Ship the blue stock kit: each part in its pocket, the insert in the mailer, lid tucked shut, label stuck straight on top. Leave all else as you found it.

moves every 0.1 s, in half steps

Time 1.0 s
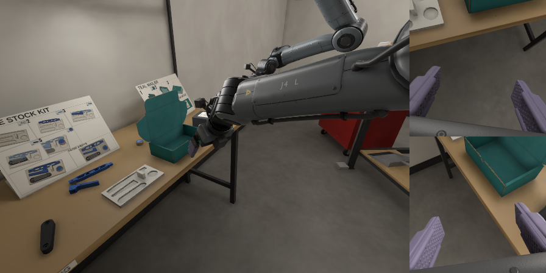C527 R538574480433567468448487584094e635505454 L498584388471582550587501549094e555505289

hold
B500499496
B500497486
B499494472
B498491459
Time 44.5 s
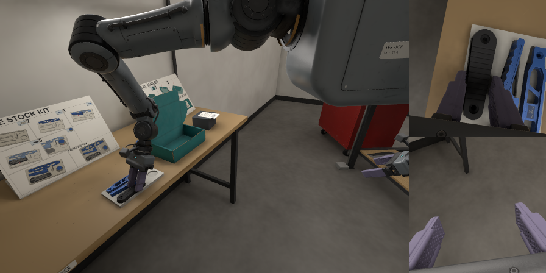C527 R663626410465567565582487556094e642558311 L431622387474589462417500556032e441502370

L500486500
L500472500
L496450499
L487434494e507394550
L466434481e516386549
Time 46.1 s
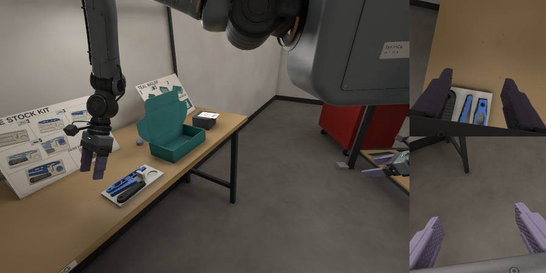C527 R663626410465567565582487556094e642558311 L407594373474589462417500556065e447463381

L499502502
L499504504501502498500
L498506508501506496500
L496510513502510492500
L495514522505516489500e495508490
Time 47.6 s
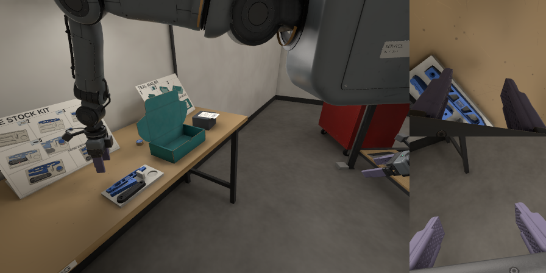C527 R663626410465567565582487556094e642558311 L399608407490599507488492599065e442478370

L485512583525562499500e493542487
L484510585526564504500e495542496
L486504586527566508500e496544501
L488500586527564513500e497542497
L490496587528562517500
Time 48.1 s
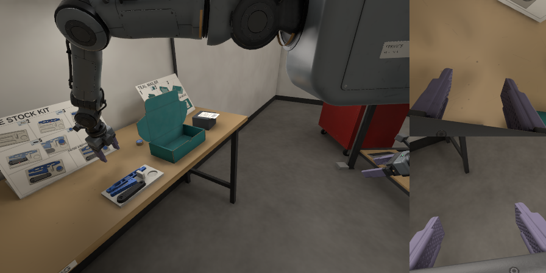C527 R663626410465567565582487556094e642558311 L395609431497593536548470582065e440490369

L490492585529562522500
L492488581526560525500
L495484578525556527500
L496482574525552527500
L497482570525548529500
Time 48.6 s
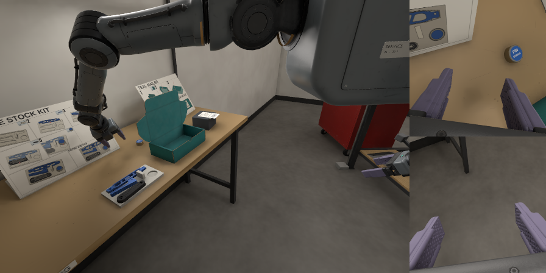C527 R663626410465567565582487556094e642558311 L393605452502582558589473536065e441500372

L499480565523544528500
L499480556519540527500e505522518
L499480550518534524500e504518522
L501480544516528522500
L502486534513522519500
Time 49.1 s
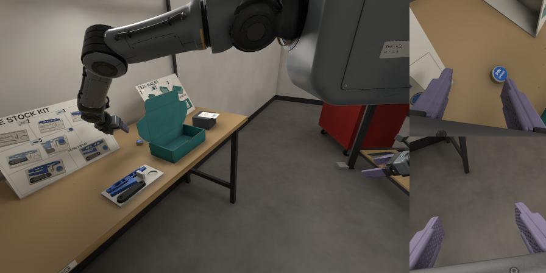C527 R663626410465567565582487556094e642558311 L393600467505571570600492500065e442507377

L501488525510518516500
L500492519507512511500
L500494513505506506500
hold
hold
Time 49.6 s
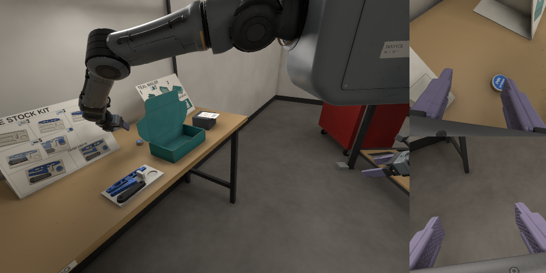C527 R663626410465567565582487556094e642558311 L393598470506568573600500492065e443508378

L513506506500500500500
L527510515
L542516521
L549520526
L542518521501500503500
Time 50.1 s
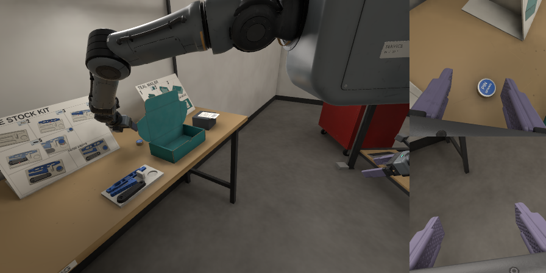C527 R663626410465567565582487556094e642558311 L403602475506568573600500492065e443509378

L529512515
L515506507500500500500
hold
hold
hold
L503514503
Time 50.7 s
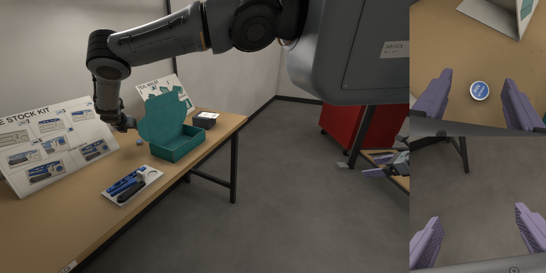C527 R663626410465567565582487556094e642558311 L405603477505568573600501492065e443509379

L506528508
L513544512
L514556515
L513560512
L509554511
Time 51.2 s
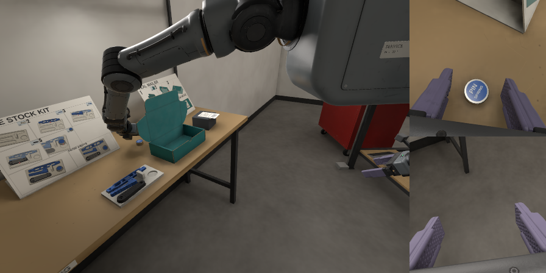C527 R663626410465567565582487556094e642558311 L408616480506568573600500492065e447520384

L504540508
L501526504
L497514501
hold
hold
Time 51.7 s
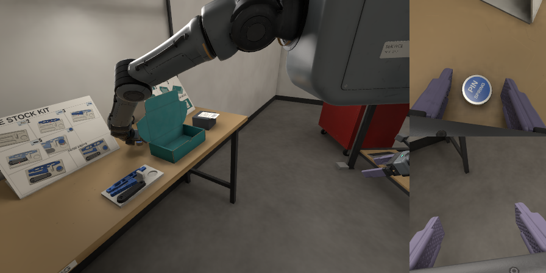C527 R663626410465567565582487556094e642558311 L409622481506568573600500492065e450526388

L500500500500500500460
L500500500500500500460
L500500500500500500460
hold
L500500500500500500460
L500500500500500500460
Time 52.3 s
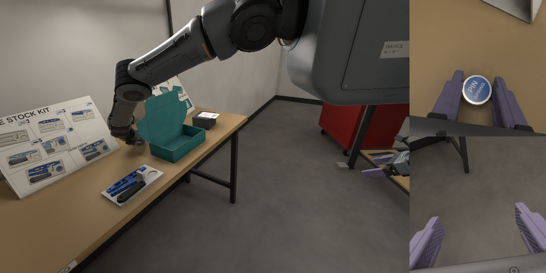C527 R663626410465567565582487556094e642558311 L409622481506568573600500492038e450526388

L500500500500500500490
L500500500500500500490
L500500500500500500490
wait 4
L500482500
L501462498
L493440487500504500500
L492430472500510500500
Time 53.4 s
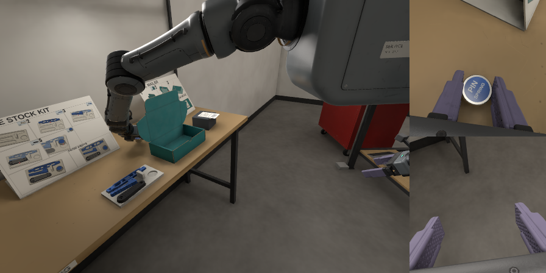C527 R663626410465567565582487556094e642558311 L409615480506568573600501491038e446519384

L487452440500520500500
L486482410501526498500
L497500394501528498500
L510502392500526500500
L526502397500522500500
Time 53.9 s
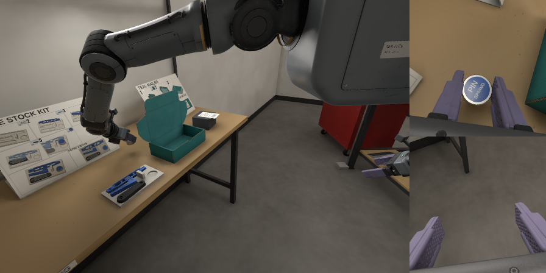C527 R663626410465567565582487557094e642558311 L407608456521568570595501470038e442508373

L537502401501520498500
L552500405501518498500
L563500413500516500500
L570498421500516500500
L578498426501516498500
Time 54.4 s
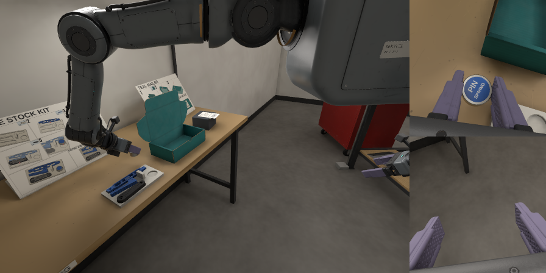C527 R663626410465567565582487556094e642558311 L422608431532568565589501455038e440496368

L579500426499514497500
L578504430498510499500
L569516440500508500500
L554528454501506498500
L531536474501504498500
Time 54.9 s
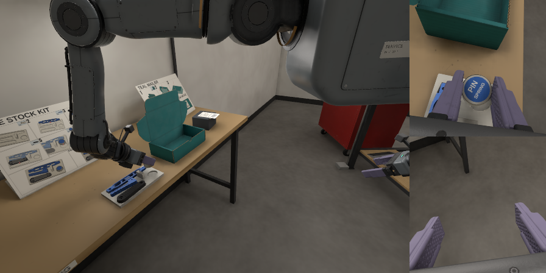C527 R663626410465567565582487556094e642558311 L442611414539568562585500447038e440491367

L509534492
L500520500
hold
hold
L500500500
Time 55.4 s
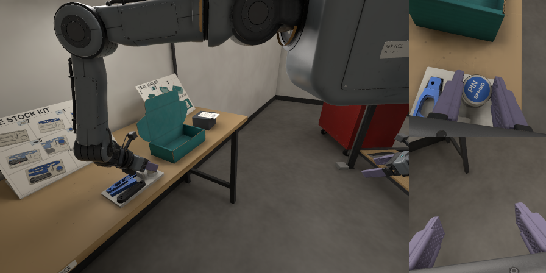C527 R663626410465567565582487556094e642558311 L443616412539568562584500446038e440496366

L500502500
L499510502
L499516502
L501518503
L502516501
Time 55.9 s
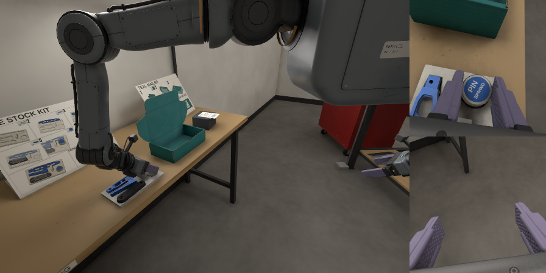C527 R663626410465567565582487556094e642558311 L443619413539568562584500446038e440499366

L500514500
L498512499
hold
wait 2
L500500500500500500510
L500500500500500500509
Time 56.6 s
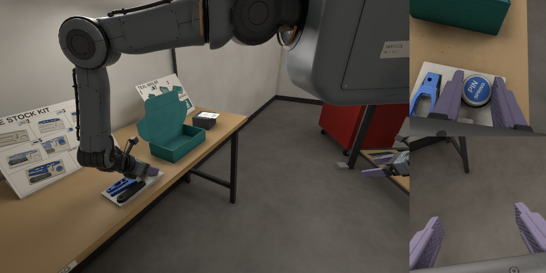C527 R663626410465567565582487556094e642558311 L443621413539568562584500446038e441501366

hold
hold
hold
hold
L500492500
L500476500
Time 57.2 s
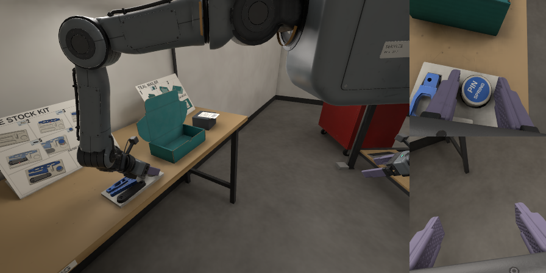C527 R663626410465567565582487556094e642558311 L443621413539568562584500446047e441501366

L503454505
L510434514498498499500
L525432533496492501500e502418494
L545448558495488503500e504434493
L557464572493486502500e506450502
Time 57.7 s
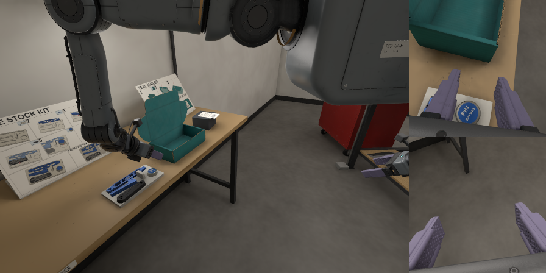C527 R663626410465567565582487556094e642558311 L448606420535570562587500451047e441483366

L561472573491484501500e505464504
L560470575493484502481
L560470575493484502500
L560472575491484501500
L560470575491484501500
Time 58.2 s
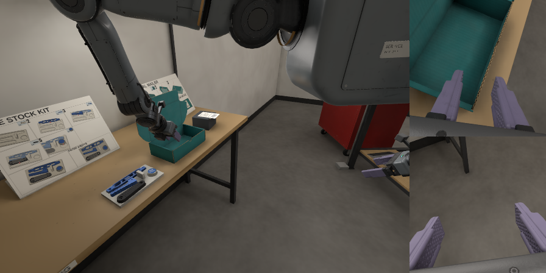C527 R663626410465567565582487556094e642558311 L465598441524575561594498465032e442477366

L560470575492484504500
L559472575492484504500
L560472575491484501500
L560472575491484501500
L560472575493484502500
